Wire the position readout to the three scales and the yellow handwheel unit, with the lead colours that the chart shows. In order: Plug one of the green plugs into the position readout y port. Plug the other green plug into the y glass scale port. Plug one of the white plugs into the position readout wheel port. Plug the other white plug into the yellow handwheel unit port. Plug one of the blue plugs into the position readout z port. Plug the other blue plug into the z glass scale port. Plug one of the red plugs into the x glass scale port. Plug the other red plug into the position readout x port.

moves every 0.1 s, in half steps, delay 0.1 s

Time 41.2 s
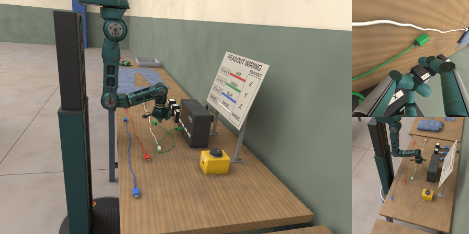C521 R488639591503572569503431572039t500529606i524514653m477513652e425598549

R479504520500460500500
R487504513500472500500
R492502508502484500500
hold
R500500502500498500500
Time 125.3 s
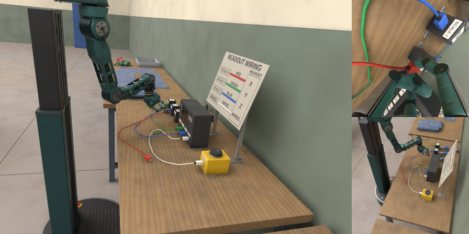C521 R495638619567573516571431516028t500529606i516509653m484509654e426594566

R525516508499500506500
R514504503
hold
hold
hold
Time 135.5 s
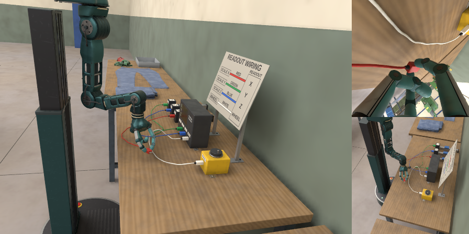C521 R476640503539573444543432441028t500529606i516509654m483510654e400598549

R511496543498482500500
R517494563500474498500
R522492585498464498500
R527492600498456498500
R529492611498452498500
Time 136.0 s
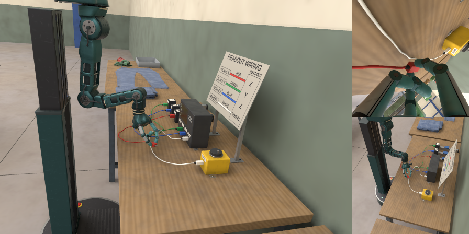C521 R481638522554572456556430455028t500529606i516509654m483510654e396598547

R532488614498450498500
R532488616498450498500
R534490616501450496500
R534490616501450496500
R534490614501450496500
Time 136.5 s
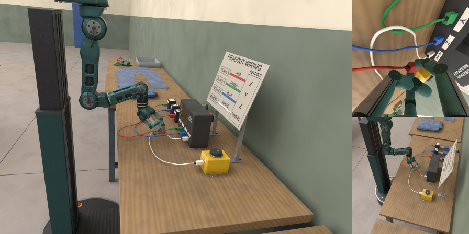C521 R491635554570569483568428485028t500529606i516509654m483510654e400598544

R533490612500452498500
R529490607502454498500
R527492590502460498500
R521492570500468498500
R514494548500478498500
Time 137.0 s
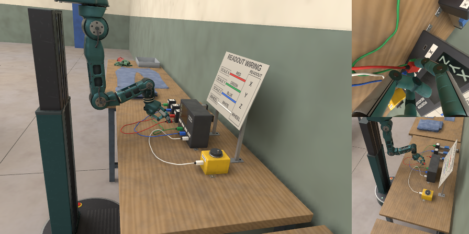C521 R498633580573568511567426511028t500529606i516509654m483510654e411598548

R508498530502486498500
R505498513
R502498502500498500500
hold
hold
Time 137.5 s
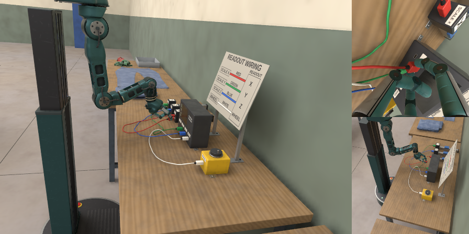C521 R500632585572567516566426515028t500529606i516509654m483510654e413598549

R504510501501500504500
R510522502500500510500
R521536505498498518500
R529544507499498522500
R529532507500498516500
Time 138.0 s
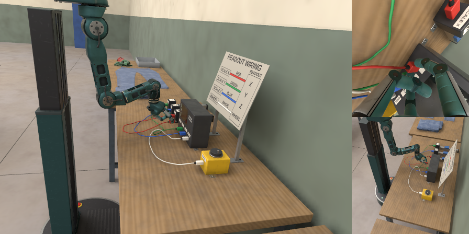C521 R503639585564575516573434516028t500529606i516509654m483510654e421597552

R523516505500500508500
R514504503
hold
hold
hold
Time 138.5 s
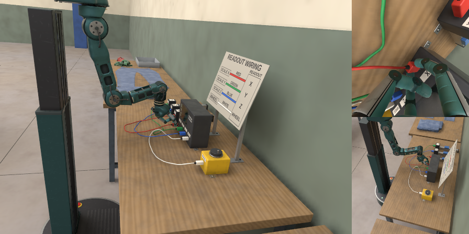C521 R507641586561577517576437516028t500529606i516509654m483510654e425596553

R506500501
R510500502
R512500503
R512500503
R516500503
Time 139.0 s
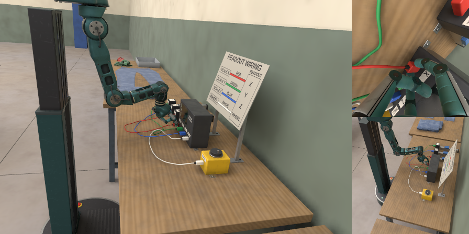C521 R508642586561578516576437516028t500529606i516509654m484509654e427596554

R518500504
hold
hold
hold
hold
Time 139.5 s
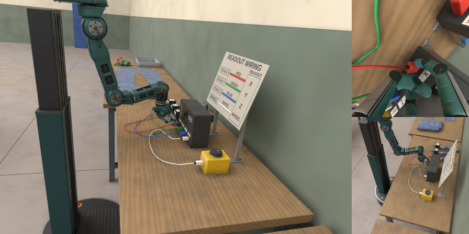C521 R508641587561578517576437516028t500529606i516509654m484509653e427596554

R518500504
R521502505
R523502505
R525502506
R527502506
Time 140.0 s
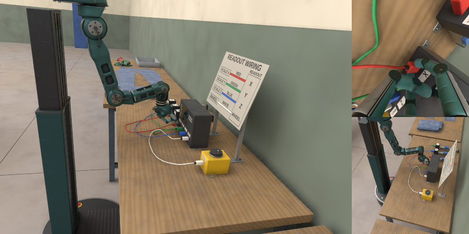C521 R509642587560578516576437516028t500529606i516509654m484509653e429595555

R529502507
R529500507
R521502505
hold
hold
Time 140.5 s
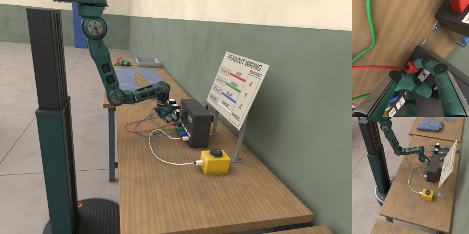C521 R510641587561578517576437516028t500529606i516509654m484509653e429595555

R516502503
R508502502
R502502500
R496500499
hold
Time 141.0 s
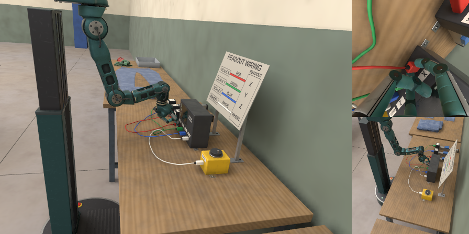C521 R510641587561577517576437516028t500529606i516509654m484509654e428596555

hold
hold
R498502498
Ri508505500m489506500
Ri512507500m488507499
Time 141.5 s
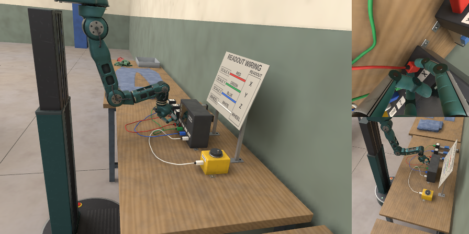C521 R510641587561577517576437516030t500529606i517510654m483510654e428596554

Ri513508499m489507498
Ri507504500m493504500
Ri499499499m501500500
Ri496497499m503498500
Rm504498500
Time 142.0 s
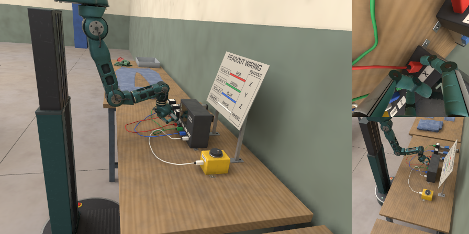C521 R509642587561577516576437516043t500529606i526515653m474515653e427596554

hold
hold
hold
R496488499498500498500t500488521i493496500m506496500
R488474497499500494500t500450545i498499500m501499500
R469456493498500489500t500442541i505503500m495503500
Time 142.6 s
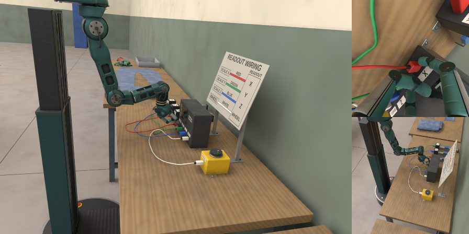C521 R509640587562577516575436516032t500523620i521512653m478512653e426596554

R449442489499500485500t500455521i512507500m489507500
R424432483502500480500t500470505i515509500m486508500
R407432477505500477500t500478501i515509500m485509500
R409440478505500479500t500479500i515509499m484509499
R424450481504500482500t500486500m489506500
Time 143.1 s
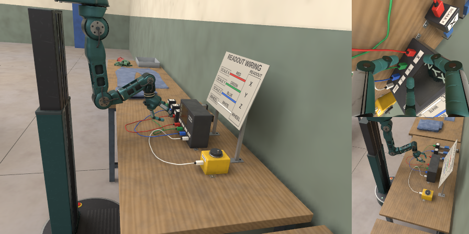C521 R491624583574565517564424515071t500456653i538522653m462522653e405598544

R450464487503500488500t500493500
R471480493502500492500
R488492497
hold
hold
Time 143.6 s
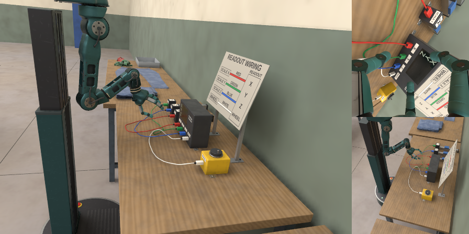C521 R482616580579559518557419514090t500446652i546527652m454527653e397598539

hold
hold
R500500500
hold
hold
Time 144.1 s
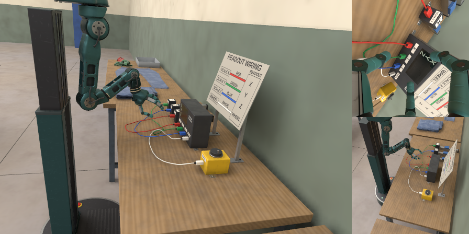C521 R482617580579559518557419514090t500446652i546527652m454527653e397598539

hold
hold
hold
hold
hold
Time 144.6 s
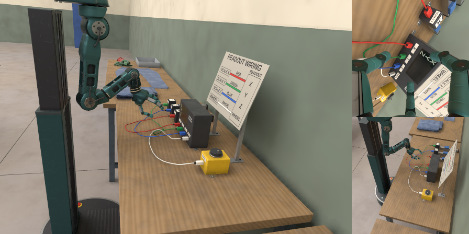C521 R482617580579559518557419514090t500446652i546527652m454527653e397598539

done
